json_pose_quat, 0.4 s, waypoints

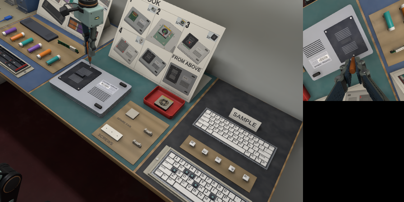R 580 40 114, -7 0 -100, 16 99 -1, 11. Base. Camera 21 -596 739, 59 35 -73, 59 -80 9
{"arm": {"position": [0.580, 0.040, 0.114], "rotation": [0.033, -0.080, -0.996, 0.005], "gripper": 0.011}, "base": [0.000, 0.000, 0.000]}

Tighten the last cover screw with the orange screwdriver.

{"arm": {"position": [0.579, 0.040, 0.106], "rotation": [0.033, -0.241, -0.970, 0.002], "gripper": 0.006}}
